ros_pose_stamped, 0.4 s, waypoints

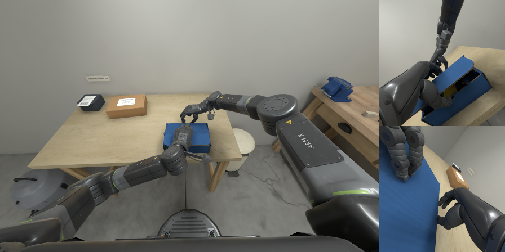R 595 -1 934, 5 24 -97, 17 96 24, 25, tips 14 27 124, 23 67 125, 6 67 125, -10 40 66, -21 39 60. L 433 -6 983, 44 -8 -89, -88 16 -45, 75, tips 15 -6 124, 21 -95 125, 4 -96 125, -12 -95 122, -27 -94 107. Base. Head -1 48. Camera 72 -2 1480, 67 -1 -74, -2 -100 0
right_pose: {position: {x: 0.5950, y: -0.0012, z: 0.9337}, orientation: {x: 0.085, y: 0.989, z: 0.120, w: 0.013}}
right_gripper: {position: 0.0253}
right_thumb: {thumb_x: 0.0143, thumb_y: 0.0268, thumb_z: 0.1242}
right_index: {index_x: 0.0234, index_y: 0.0671, index_z: 0.1253}
right_middle: {middle_x: 0.0065, middle_y: 0.0671, middle_z: 0.1251}
right_ring: {ring_x: -0.0099, ring_y: 0.0404, ring_z: 0.0662}
right_little: {little_x: -0.0214, little_y: 0.0391, little_z: 0.0601}
left_pose: {position: {x: 0.4333, y: -0.0057, z: 0.9831}, orientation: {x: -0.624, y: 0.747, z: -0.177, w: 0.146}}
left_gripper: {position: 0.0749}
left_thumb: {thumb_x: 0.0150, thumb_y: -0.0056, thumb_z: 0.1236}
left_index: {index_x: 0.0210, index_y: -0.0952, index_z: 0.1251}
left_middle: {middle_x: 0.0043, middle_y: -0.0958, middle_z: 0.1252}
left_ring: {ring_x: -0.0124, ring_y: -0.0955, ring_z: 0.1216}
left_little: {little_x: -0.0271, little_y: -0.0945, little_z: 0.1072}
base: {forward: 0.0000, left: 0.0000, turn_left: 0.000}
head: {pan: -0.018, tilt: 0.837}

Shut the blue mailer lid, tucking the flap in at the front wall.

right_pose: {position: {x: 0.5929, y: 0.0002, z: 0.9333}, orientation: {x: 0.085, y: 0.989, z: 0.121, w: 0.012}}
right_gripper: {position: 0.0266}
right_thumb: {thumb_x: 0.0171, thumb_y: 0.0256, thumb_z: 0.1243}
right_index: {index_x: 0.0242, index_y: 0.0667, index_z: 0.1254}
right_middle: {middle_x: 0.0065, middle_y: 0.0670, middle_z: 0.1254}
right_ring: {ring_x: -0.0099, ring_y: 0.0405, ring_z: 0.0663}
right_little: {little_x: -0.0215, little_y: 0.0388, little_z: 0.0597}
left_pose: {position: {x: 0.4668, y: -0.0040, z: 0.9812}, orientation: {x: -0.631, y: 0.750, z: -0.153, w: 0.129}}
left_gripper: {position: 0.0779}
left_thumb: {thumb_x: 0.0159, thumb_y: 0.0007, thumb_z: 0.1261}
left_index: {index_x: 0.0211, index_y: -0.0907, index_z: 0.1267}
left_middle: {middle_x: 0.0042, middle_y: -0.0936, middle_z: 0.1260}
left_ring: {ring_x: -0.0123, ring_y: -0.0948, ring_z: 0.1213}
left_little: {little_x: -0.0280, little_y: -0.0951, little_z: 0.1072}
base: {forward: 0.0001, left: 0.0002, turn_left: 0.000}
